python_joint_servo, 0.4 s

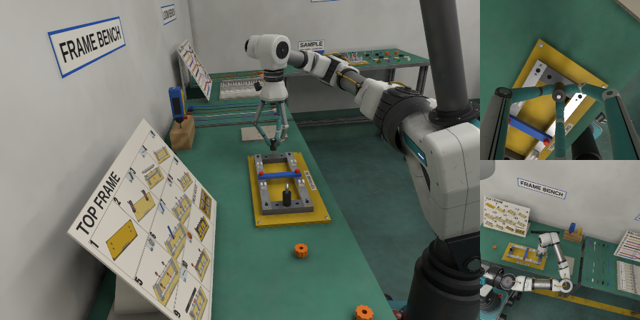R joints 123 78 -79 118 -75 108 34, 450 -316 67, 2 2 -100, -99 -17 -2, 10, tips 0 -14 198, 10 6 199, -8 5 199. Torso joints 127. Base. Camera 447 649 510, 11 -88 -46, -99 -8 -7
arm.servo_j([2.140, 1.353, -1.379, 2.067, -1.318, 1.892, 0.590])
arm.gripper.move(0.010)
arm.move_thumb(0.000, -0.014, 0.198)
arm.move_index(0.010, 0.006, 0.199)
arm.move_middle(-0.008, 0.005, 0.199)
torso.move(0.127)
base.move(0.000, 0.000, 0.000)

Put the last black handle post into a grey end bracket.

arm.servo_j([2.106, 1.371, -1.391, 2.087, -1.344, 1.853, 0.583])
arm.gripper.move(0.000)
arm.move_thumb(0.000, -0.009, 0.197)
arm.move_index(0.005, 0.001, 0.197)
arm.move_middle(-0.001, 0.000, 0.196)
